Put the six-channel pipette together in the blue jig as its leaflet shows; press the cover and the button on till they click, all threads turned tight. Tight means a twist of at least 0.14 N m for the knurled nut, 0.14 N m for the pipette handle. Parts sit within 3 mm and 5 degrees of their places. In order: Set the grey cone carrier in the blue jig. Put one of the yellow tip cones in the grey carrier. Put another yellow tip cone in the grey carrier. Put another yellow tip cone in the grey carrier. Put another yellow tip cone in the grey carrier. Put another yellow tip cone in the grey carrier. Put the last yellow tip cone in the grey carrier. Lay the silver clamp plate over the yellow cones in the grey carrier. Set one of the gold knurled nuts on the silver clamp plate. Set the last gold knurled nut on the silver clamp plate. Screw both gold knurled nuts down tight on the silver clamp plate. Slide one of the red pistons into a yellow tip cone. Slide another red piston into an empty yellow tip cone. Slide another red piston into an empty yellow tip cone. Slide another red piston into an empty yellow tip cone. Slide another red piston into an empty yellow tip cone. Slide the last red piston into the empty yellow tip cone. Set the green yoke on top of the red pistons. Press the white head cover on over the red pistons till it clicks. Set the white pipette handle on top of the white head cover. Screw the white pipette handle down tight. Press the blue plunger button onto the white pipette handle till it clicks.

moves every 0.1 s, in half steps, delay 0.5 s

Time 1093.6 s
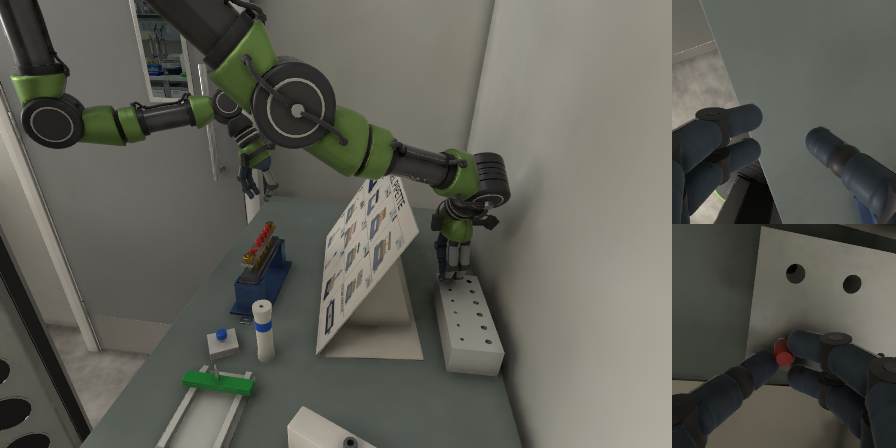C529 R561614409500600497515497401005t500488645i512511646m488509646e486523374 L453604481501599516585508448026t500522645i512479647m488479647e358548446

R496482499
hold
hold
hold
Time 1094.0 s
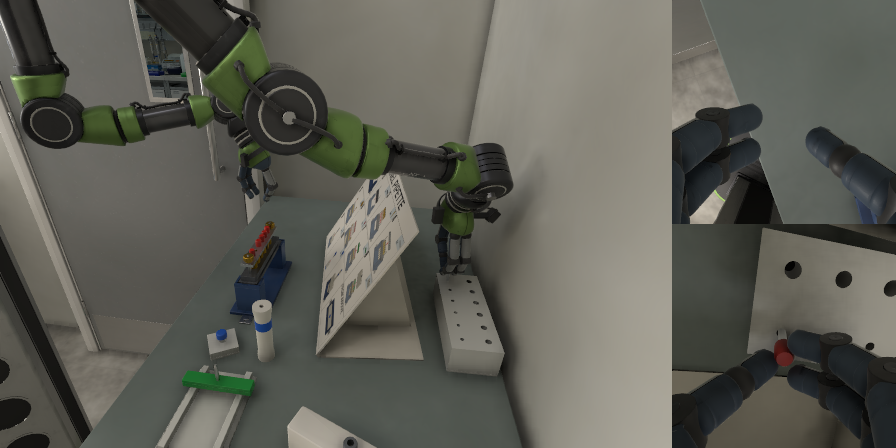C529 R561610409501600497515497401005t500488645i512511646m488509646e484525373 L452604481501599516585508448026t500522645i512479647m488479647e357548446

R497476501
R496450505501498496500
R495410509505496491500
R489380513508490484500
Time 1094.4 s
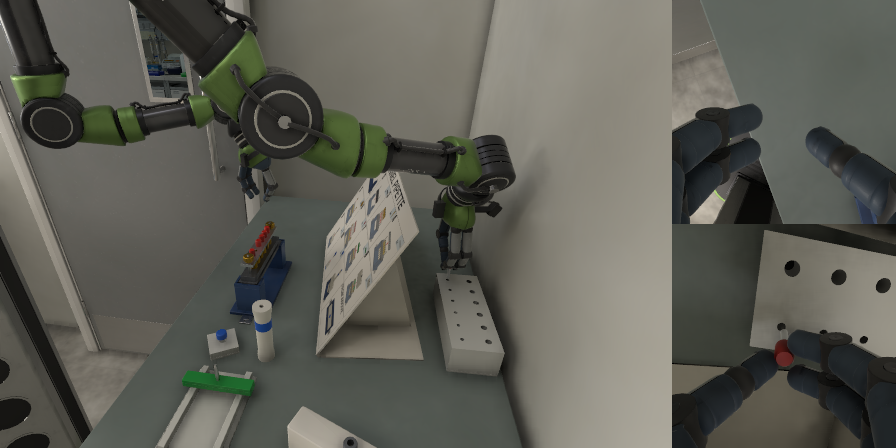C529 R561607409501600497515497401005t500488645i512511646m488509646e482526373 L452604481501599516585508448026t500522645i512479647m488479647e358548446

R479356516515474469500
R470348519518454455500
R459360521516434442500
R454382522510422436500
R452408521500420434500
